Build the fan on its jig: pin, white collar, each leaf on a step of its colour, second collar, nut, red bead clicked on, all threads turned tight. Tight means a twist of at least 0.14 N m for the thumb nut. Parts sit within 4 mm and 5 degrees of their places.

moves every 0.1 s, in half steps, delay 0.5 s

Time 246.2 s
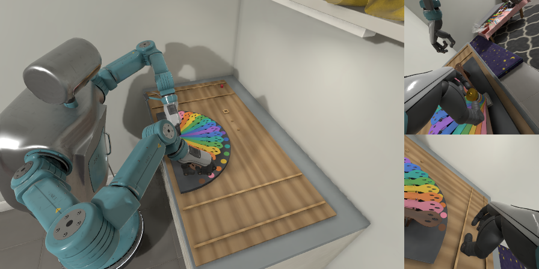C542 R498649365500600500600500505013t517527607i517567608m506543574e447603295 L471661427500600500451500587021t517478606i517428608m506456573e436610517

L500500500501446498500i500505500
L500500500500480500500t500498500i500505500
Lt499503500i500505500
Lt500501499i500501499
Lt500498498i500502498m500500498
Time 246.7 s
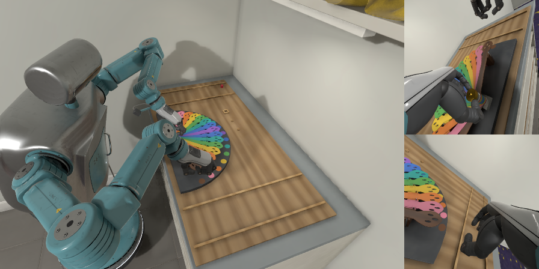C542 R498649365500600500600500505013t517527607i517567608m506543574e447604295 L470661427500600500401500511015t517474606i518433608m506456574e445603503

Lt501494498i501503498m500500497
L500500500500516500500m500500497
L502502501502554501500t501495499i501505499m500500497
L502502501501586503500t500495499m500500497e455528570
L502500501499598502500i501506498m500500497
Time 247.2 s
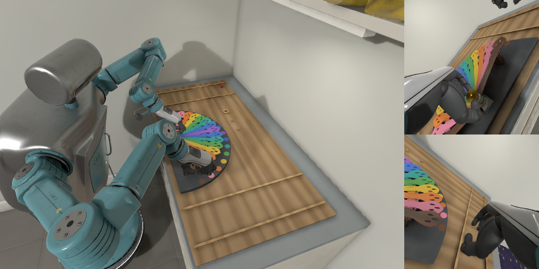C542 R498649365500600500600500505013t517527607i517567608m506543574e447604295 L470661427501600500400501502015t517475606i518436608m506456574e446602501

L501502498498598499500m500500497
L501502496498594499500
L503502499500590500500m500500497
L503502499500590500500
L501502498500594500500m500500497e526544482
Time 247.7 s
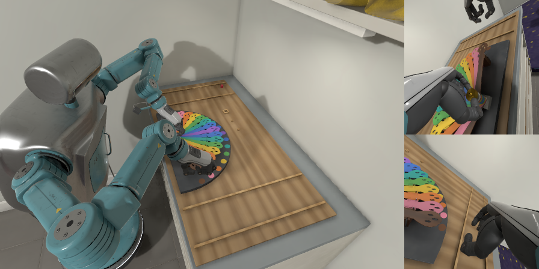C542 R498649365500600500600500505013t517527607i517567608m506543574e447603295 L470661427499600501415499552011t518472606i518436608m507456568e439607513

L501502496500598500500
L500502496500600500500
L499502497500602500500m500499499
L497502497502604501500e554514429
L497502497502604501500
